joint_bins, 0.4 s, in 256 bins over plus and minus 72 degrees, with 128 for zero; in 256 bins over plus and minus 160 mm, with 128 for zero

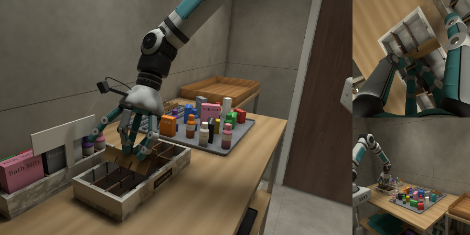R joints -14 45 92 42 39 80, 646 259 96, 7 46 -89, -13 -87 -47, 2, tips 0 -8 144, 89 -29 145, 6 7 147, -6 7 147, -43 -14 147. Torso joints 721. Base. Camera 377 707 354, 32 -89 -32, -94 -35 5

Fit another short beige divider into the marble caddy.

121 130 120 92 131 165 0 128 128 128 128 128 128 128 128 128 128 128 128 128 128 128 128 128 128 128
